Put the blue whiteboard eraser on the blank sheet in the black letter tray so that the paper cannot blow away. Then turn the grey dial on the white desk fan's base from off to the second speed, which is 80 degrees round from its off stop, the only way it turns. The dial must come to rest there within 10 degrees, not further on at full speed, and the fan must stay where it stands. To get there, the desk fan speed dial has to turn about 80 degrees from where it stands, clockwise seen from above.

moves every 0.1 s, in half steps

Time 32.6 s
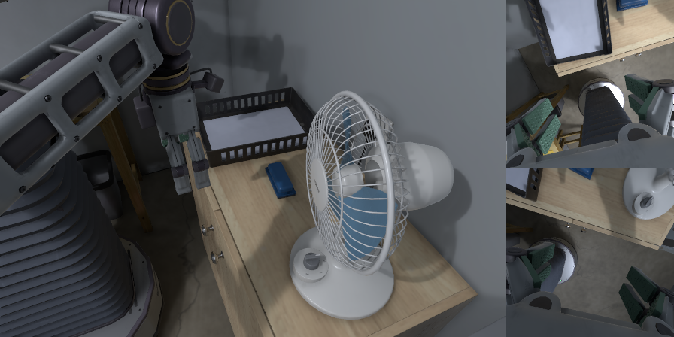C543 R468589348499600499537500407112e418545262 L444580429500600500537500407112e376539504

R497496501 L497498501
R503502511500506500500 L491496510
R515510526500514500495 L481494526
R528520545500528500500 L471490545
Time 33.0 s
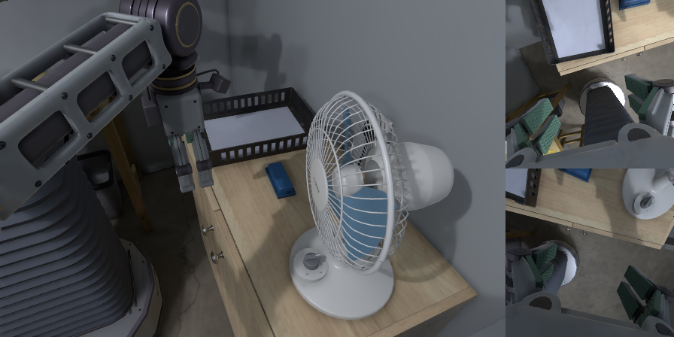C543 R470591351499600500530500405107e420545264 L441579433500600500537500407112e374539506

R539526561500542500494 L460490561
R546530567501550498500 L454488571
R546532567501554498494 L450488577
R543532564501558498500 L448486578
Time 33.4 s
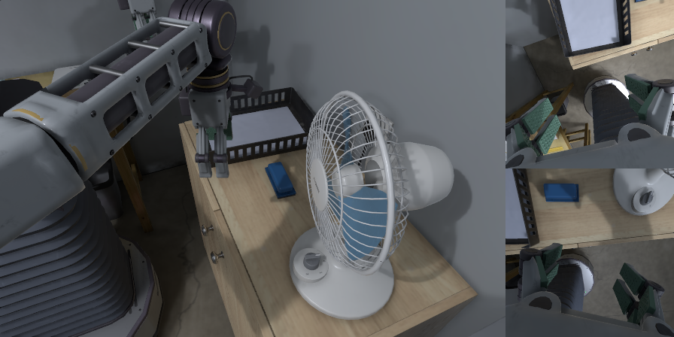C543 R480598365499600499492499400095e430544276 L432578448501600500537499407112e363540516

R541532561501560498495e542498566 L446486577
R542528559501558498500e538496567 L450486570
R543528558501558498495 L457488562
R541530555501558498500 L468492549
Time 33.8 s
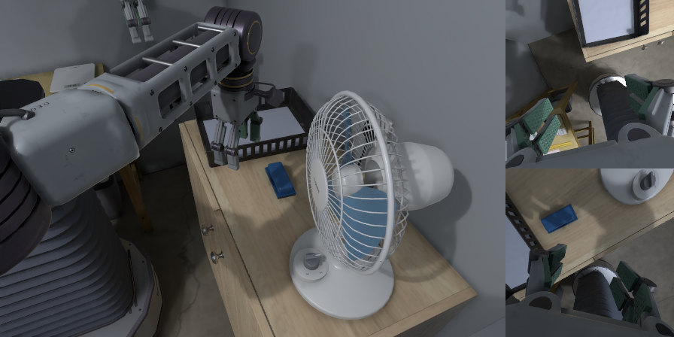C543 R490605378499600499451499413085e438544290 L423575463501600499537499407112e348542525

R543530556501558498494 L479492533
R545534556501558498500 L486496517
R548538555501558498500
R551544552503558499500
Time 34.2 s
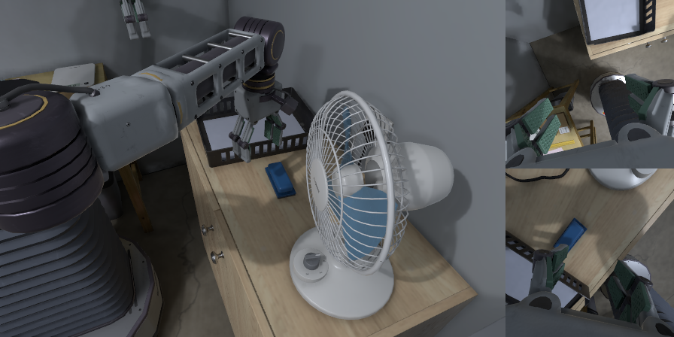C543 R500613390499600499419499441079e444546305 L421575466500600500537500407112e344542527

R556550549503558499500 L498496499
R554552542501550498500
R547550530501538498500
R537540516501522496500
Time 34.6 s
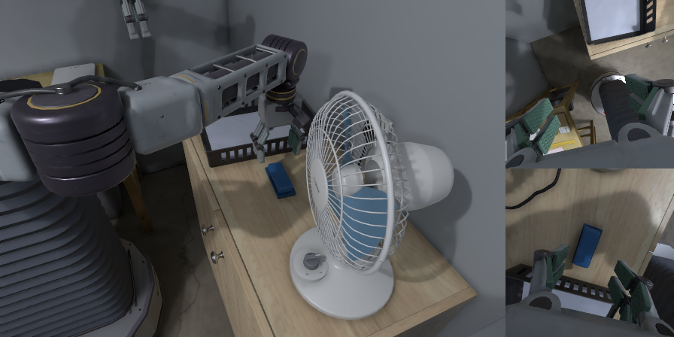C543 R510624398499600499405499469079e447552321 L421575466500600500537500407112e344542527

R525528506501510496500
R513512500
R503504497
hold
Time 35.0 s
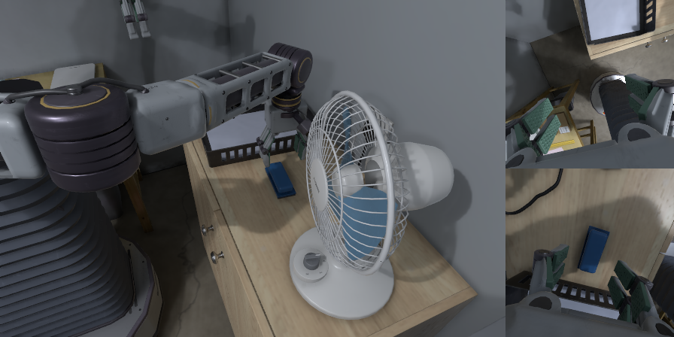C543 R514628399500600500404500473079e447555324 L420575466500600500537500407112e344542527

hold
hold
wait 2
R497492497 L497496497
L497494497
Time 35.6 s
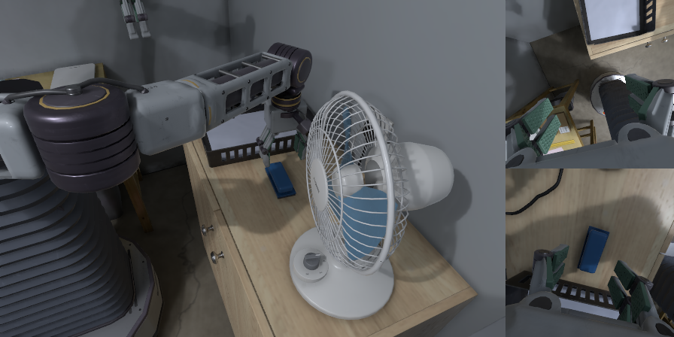C543 R514628398500600500404500473079e447554324 L420575466500600500537500407112e344542527

hold
hold
R497500497 L498498499
R497512495
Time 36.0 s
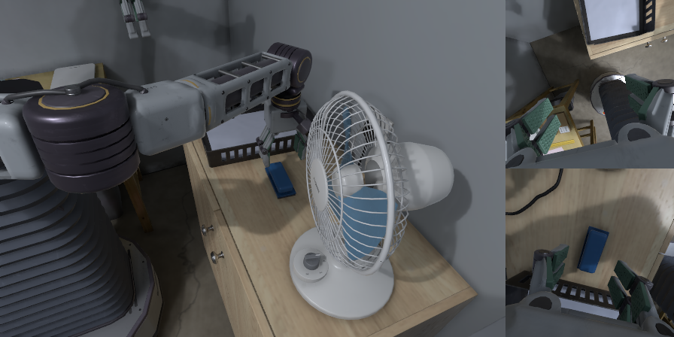C543 R514628398500600500404500473079e447554324 L420575466500600500537500407112e344542527

R497528489
R497546489499502502500
R497554491
R497554495e497520516
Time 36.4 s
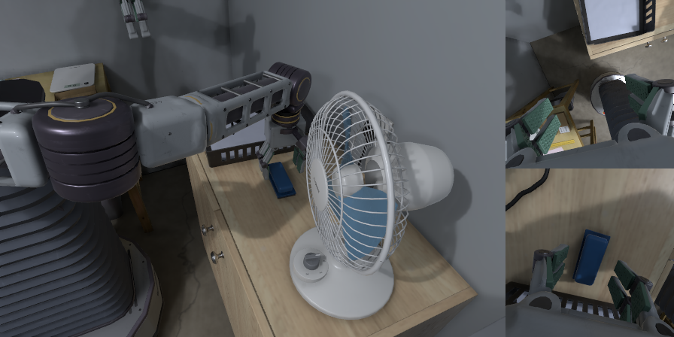C543 R514639396499600500403499474079e447559324 L420575466500600500537500407112e344542527

R497546497e500520519
R498534499 Le503498499
R496524499
R498506499
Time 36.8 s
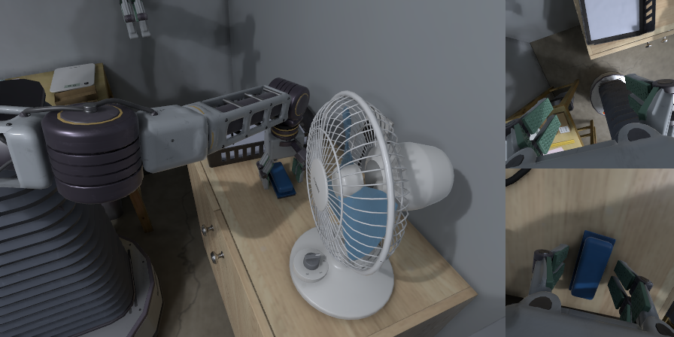C543 R514646396499600500403499474079e447561325 L420575466500600500537500407112e343541527

hold
hold
R498496499500500500460
R498498499500500500460
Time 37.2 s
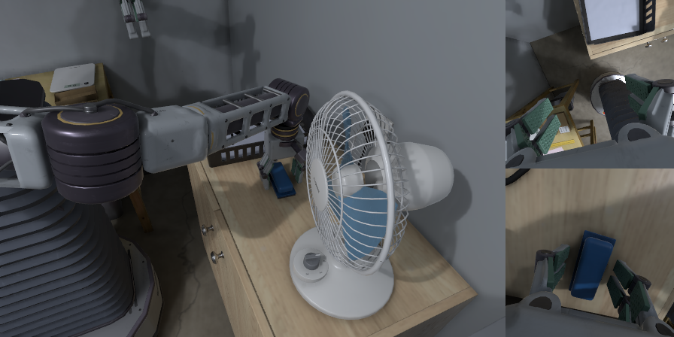C543 R514646396499600500403499474076e447562326 L420575466500600500537500407112e343541527

R496498499500500500460
R497496497501500498474
R499496497
R499496497500500500500
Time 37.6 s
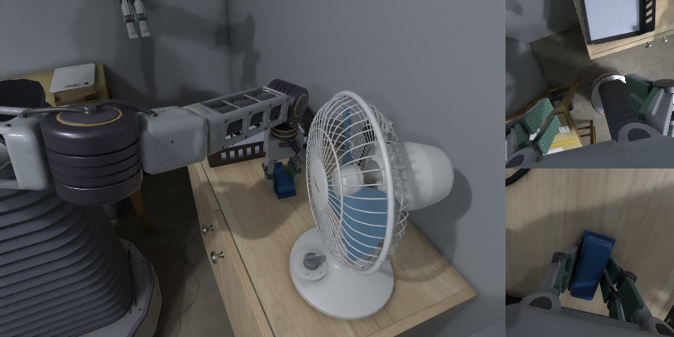C543 R514646396500600500403500474049e447562325 L420575466500600500537500407112e343541527

hold
hold
R498476499
R497452501
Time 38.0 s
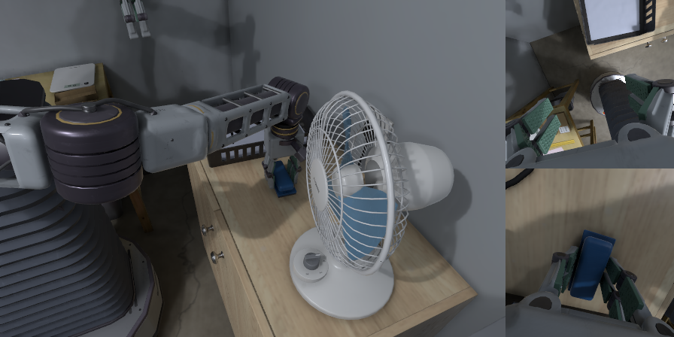C543 R514645396499600500403499474049e447561325 L420575466500600500537500407112e343541527

R495426503500502500500
R491412510500504500500
R483410532500510500500
R474422555499516502500
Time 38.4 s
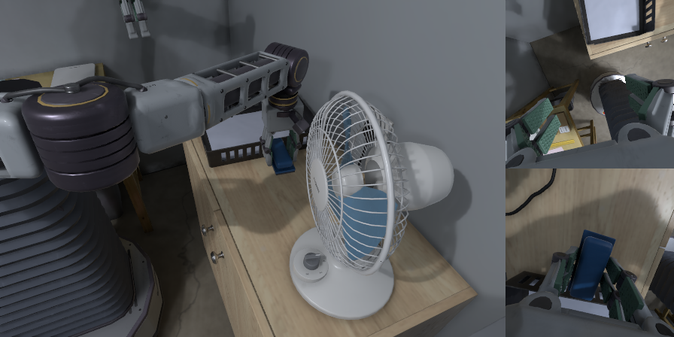C543 R512626401500600500402500479049e447554324 L420575466500600500537500407112e343541527

R466448580499518502500
R462472593500518500500
R456490597500520500500
R456494597501522498500
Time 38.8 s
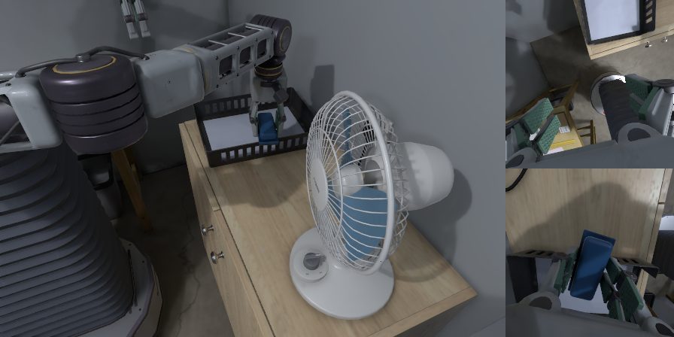C543 R504621421499600499400499494049e446551337 L420575466500600500537500407112e344541527

R457498595501522498500
R458504594500520500500
R461520590502520501500
R463538583503518499500
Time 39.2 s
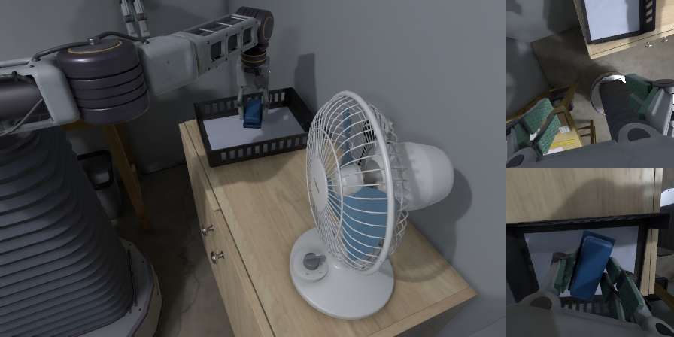C543 R496624442499600500400499510049e442554355 L420575466500600500537500407112e344541527

R473564559501516498500
R483582534501512498500
R494578513503508499500
R497562501
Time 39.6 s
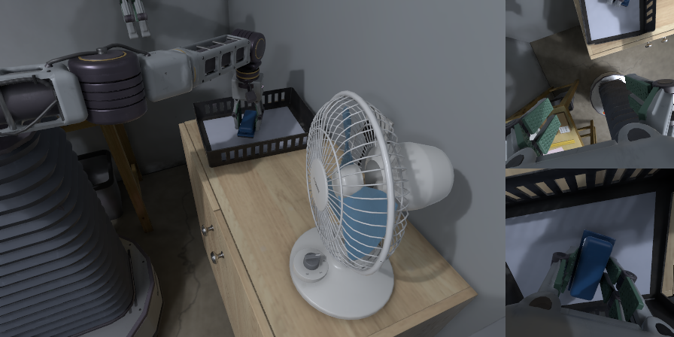C543 R493641449499600500402499518049e437562367 L420575467500600500537500407112e344541527

R500538494
R497522495
hold
hold
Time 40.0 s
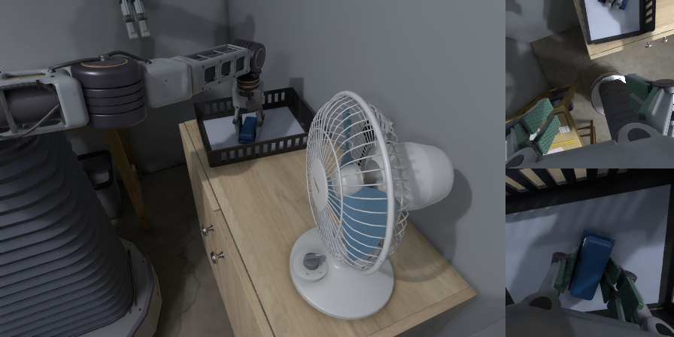C543 R493645449500600500401500517049e436565368 L420575466500600500537500407112e343541527

R497498495500500500500
hold
R497498495500500500529
hold
